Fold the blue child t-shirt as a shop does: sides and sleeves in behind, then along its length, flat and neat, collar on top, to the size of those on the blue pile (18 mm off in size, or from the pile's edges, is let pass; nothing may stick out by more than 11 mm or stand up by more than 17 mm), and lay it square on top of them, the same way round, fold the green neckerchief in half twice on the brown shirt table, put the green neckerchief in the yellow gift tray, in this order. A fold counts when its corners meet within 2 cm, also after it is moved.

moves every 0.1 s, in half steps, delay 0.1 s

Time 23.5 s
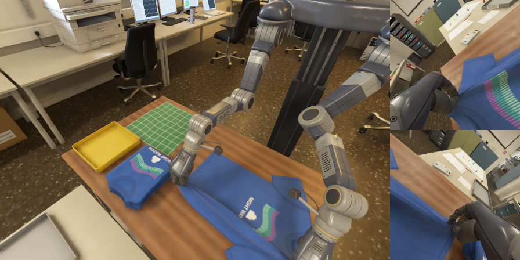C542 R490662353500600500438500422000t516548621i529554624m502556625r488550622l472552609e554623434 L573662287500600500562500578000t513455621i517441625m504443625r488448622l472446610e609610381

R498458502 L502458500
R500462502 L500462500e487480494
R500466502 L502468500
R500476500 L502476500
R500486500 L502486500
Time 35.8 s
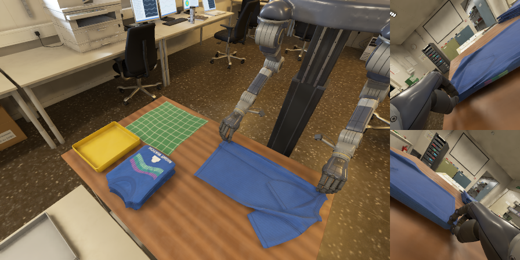C542 R542673419473591467444458429000t516548621i529554624m502556625r488550622l472552609e612615516 L626673352474591467556542571000t513455621i517441626m503443626r488449622l473447610e705614441

L496500497
hold
hold
hold
Rt504523487i491485494m502490496r500501500 Lt506477489i503519493m501510496
Rt501508496i492492497m502495498r500505500l500504500 L502500500t505481491i503517494m501509496
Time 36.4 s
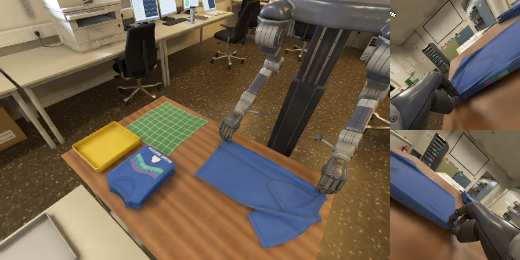C542 R542673419473591467444458429000t515548621i527555625m503556625r488550622l472552609e612615515 L626673352474591467556542571000t513455621i518441626m503443626r488449622l473447610e705614441

Rt500492502i495500499m501501499r500508500l500506500 Lt504487495i502514495m501506497r500498500l499498500
R500500502502500498500t501486504i498503500m501502500r500508500l500506500 L500500500502500500500t501501500i501506498m501501499r500493500l500495500
Rt502481504i498506499m501505499r500508500l500508500 L500500502502500498500t500512502i501498499m500495499r500492499l500490500
R500498500502500498500t501486502i499506500m501504500r500504500 L500500502502500498500i501499500m500497500r500493500l500493500
R500498500502500498500i500507500m500506500r500506500l500508500 L500500500502500498500t500516502i501491500m500492500r500490500l501494500
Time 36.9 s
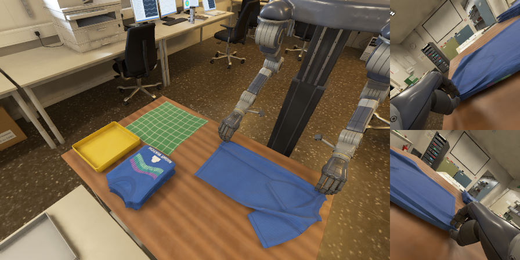C542 R542673419474591468443459429013t515533624i521560625m504561625r488561622l472561609e612615516 L626673352475591468557541572005t515461623i521442625m504441625r488443621l473440610e706614440

R502500500502500498500t500498500i500503501l500505500 L502498500502500498500t500507501i500495500m500496500r500494501l500495500
R502498502502500498500t500497499i500505500m500506500r500506500l500506500 L502498502502500498500t500507501i500493500m500493500r500492500l500492500
Rt500497500i500503500 L502498502502500498500t500503500i500497500m500497500r500496500
R499496504502500498500t500495500i500505500m500505500r500505500l500505500 L502496502502500498500t500505500i500494500m500494500r500494500l500493500
R501496504503500496500r500504500l500504500 L504494503502500498500t500503500i500497500m500497500r500498500l500497500
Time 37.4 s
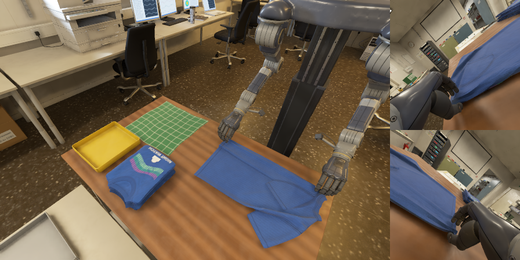C542 R542672420476592471443462428028t515525624i521568625m504569625r488569622l472571609e611615516 L626672353476593471557538573027t515474624i521432625m504432625r488431622l473429610e707614439

R501494504t500496500i500504500m500504500r500504500l500504500 L504494501502500498500t500504500i500496500m500496500r500496500l500496500
R500492502502500498500t500497500i500503500m500503500r500503500l500503500 L502494500503500496500t500503500i500497500m500497500l500497500
R498490502505500497500 L502490500503500496500t500503500m500497500r500497500l500497500
R498488502505500497500t500498500i500502500m500502500r500502500l500502500 L500486498505500497500t500503500i500498500m500498500r500498500l500498500
R496482501505500497500 L500482498507500495500
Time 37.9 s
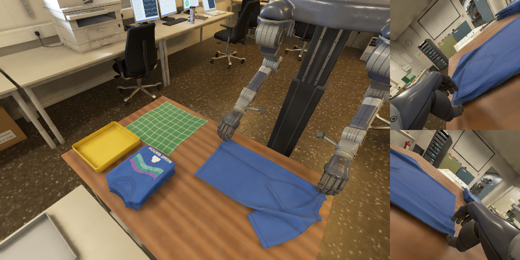C542 R542670421478594473441466426037t515521624i521573625m504573625r488573622l472575609e610615517 L627670353479594473558534574037t515479624i521427625m504427625r488427622l473425610e709613437

R496478501507500495500t500498500 L501478496507500495500i500499500m500499500r500499500l500499500
R496476499507500493500i500501500 L503476496505500495500i500499500e518498475
R498474500507500495500 L502474498507500495500e516498474
R498472502507500495500 L500472498507500495500e512500478
R498472500507500495500 L498472498507500495500
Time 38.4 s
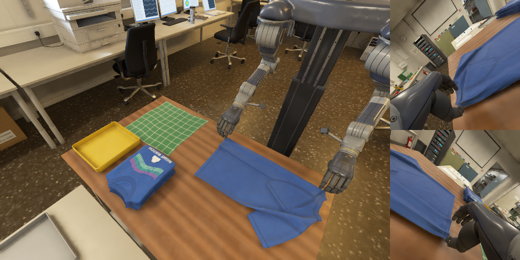C542 R541663421483596479440473425040t515519624i521574625m504574625r488574622l472576609e607617517 L628663352483596480560527576039t515480624i521426625m504426625r488426622l472424610e713613431

R497472495507500495500 L496472497507500493500
R493470491507500495500 L491470493505500493500
R488468486507500495500 L484468487505500495500
R483466479507500493500 L478464482507500495500
R478462470507500493500 L473462476507502495500
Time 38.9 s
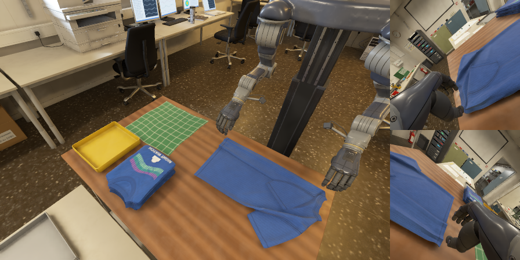C542 R540656419487598485439481423040t515519624i521574625m504574625r488574622l472576609e603622513 L626656350488598485561519577039t515480624i521426625m504426625r488426622l472424610e711617425

R477460466507500493500 L468460473507502493500
R473460463507500495500 L464460470507500493500
R472460461507500495500 L463458468507500493500
R470460459507500493500 L461460465507500495500
R470460459507500495500 L461460467505500495500
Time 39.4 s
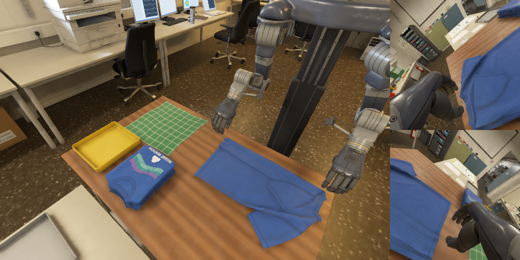C542 R532644408494600492438490422040t515519624i521574625m504574625r488574622l472576609e588636486 L615644341494600493562510578039t515480624i521426625m504426625r488426622l472424610e682635412

R470462461507500495500 L462462470505500495500
R471464463507500495500 L462464470507500495500
R473466465505500495500 L464466470507500495500
R477470468505500497500 L468468473505500495500
R480474473504500499500 L473472478
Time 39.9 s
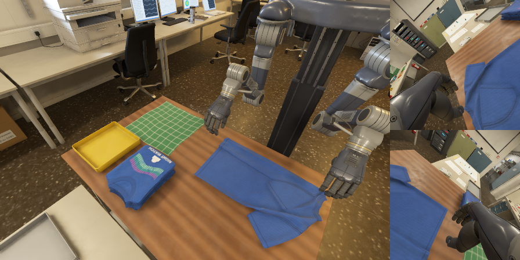C542 R524635397499600498438498422040t515519624i521574625m504574625r488574622l472576609e576637462 L606635332499600499563502578039t515480624i521426625m504426625r488426622l472424610e639635407

R486478475502500498500 L479478480500500498500
R490484484 L486484488
R495490491500500500500 L493488493502500500500
R499494496 L498494498
hold
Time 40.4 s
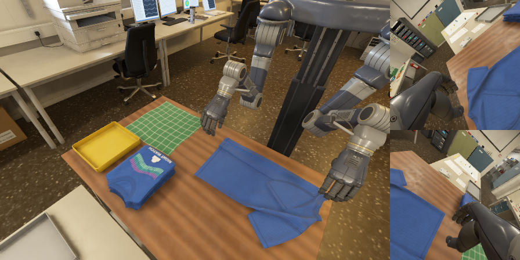C542 R522631393500600500438499422040t515519624i521574625m504574625r488574622l472576609e572636454 L602631329500600500563500578039t515480624i521426625m504426625r488426622l472424610e630631403

R502500502500500500500
R502500502
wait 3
R504498503
hold
hold
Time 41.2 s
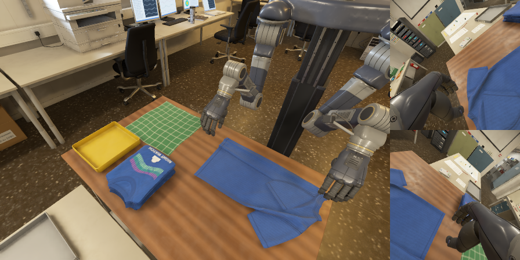C542 R522631393500600500438500422040t515519624i521574625m504574625r488574622l472576609e572636454 L602632329499600500563500578039t515480624i521426625m504426625r488426622l472424610e630631403

hold
R498502498 L496502499
R497508493t500501500i500499500 L488508496i500501500
R494514489 L478514488
R488520484r500499500l500499500 L468520483t500499500r500501500l500501500e486494502
R485528477t500501500m500499500 L461528478m500501500
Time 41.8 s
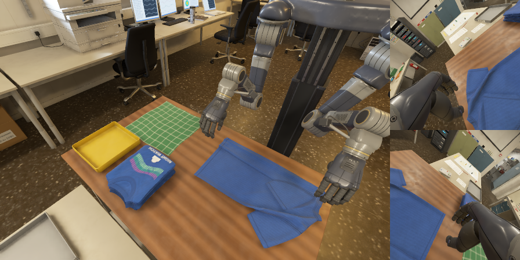C542 R520635390500600500438500422039t515520624i521573625m504574625r488574622l472576609e572636454 L597635326499600501563500578039t515480624i521427625m504426625r488426622l472424610e629630403

R484532473500500500500m500501500 L453534474m500501500r500502500
R482536471t500505500i500497500m500499500r500499500 L448536471t501495499i500502500r500501500
R481540469t500502500i500498500m500497500r500498500l501499500 L444538469498498500500t500498500m500502500r500501500l500502500
R481544469t500506499i500496499m500498500 L442542469t501494499i500503500
R481544469t500499500i500499500m500498500l500498500 L442544469t500500501i500501500m500502500r500501500
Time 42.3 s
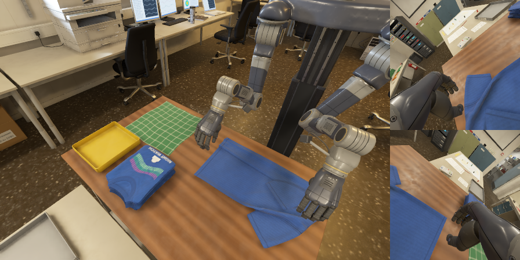C542 R515645382500600500438500422032t515524624i521571625m504572625r488572622l473575609e571635453 L582645318500600500562500578033t515476624i521429625m504428625r488428622l472426610e624628401

R480546471t500499500 L446546469t500496500i500503500
R482546473i500501500m500501500r500499500 L448546471t500501500i500501500r500502500l500501500
R484544475t500504500i500498500m500499500l500499500 L453544474t500501500m500501500
R487540478t500499500i501500500m500501500 L459542479i500499500
R491538482t500504500i500498500m500498500 L470538483e484486487
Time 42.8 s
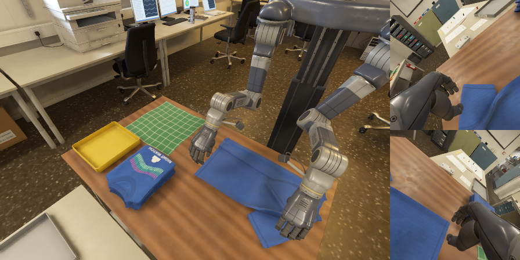C542 R510658374500600500438500422030t515525624i521569625m504571625r488571622l472573609e570635452 L569658310500600500562500578030t515476624i521430625m504430625r488430622l472427610e620624397

R494534489t500498500i500501500m500499500 L480536489
R497532493 L487532494
R501532496i500501500 L492532497
R500532498 L494532499
R500530498 L496530499
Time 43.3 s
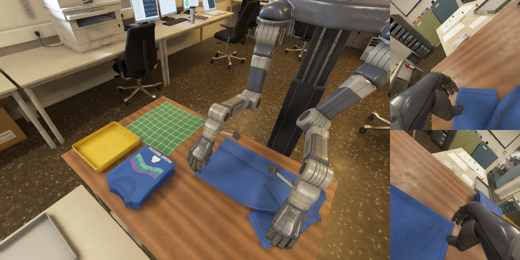C542 R509668372500600500438500422032t515523624i521570625m504570625r488571622l472573609e570635452 L564668308500600500562500578031t515476624i521430625m504430625r488430622l472427610e619623395

R500526500 L498526500
R502520500 L498520500
R502514500 L500514500
R502512500 L502510500
R502510502 L502510502
